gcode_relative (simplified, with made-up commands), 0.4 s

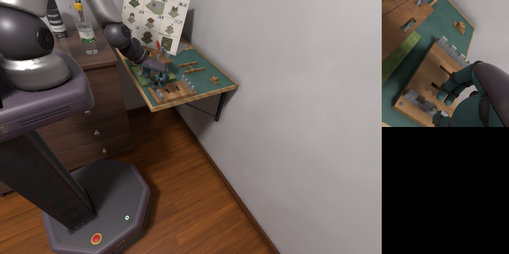R 398 -10 851, -2 -9 -100, 98 -18 0, 18, tips 15 30 124, 23 63 125, 7 63 125, -10 40 66, -22 39 60. Base. Camera 68 -573 1293, 48 49 -73, 77 -63 9

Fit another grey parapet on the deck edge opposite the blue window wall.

G91 G1 X0.3 Y-0.3 Z-19.0 A0.0 B0.0 C0.0 S6.3
M100 (thumb) -0.3 6.1 0.1
M100 (index) 0.1 -7.7 0.1
M100 (middle) 0.0 -8.0 -0.1
